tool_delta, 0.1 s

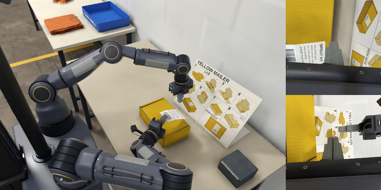R 103 813 736, 52 5 85, 3 -100 4, 0. L 188 790 840, 6 100 3, 88 -7 47, 0. Base. Camera 972, 0 67 74, 100 0 0

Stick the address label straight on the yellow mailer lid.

R540493518500499500500 L500500500 B500500500
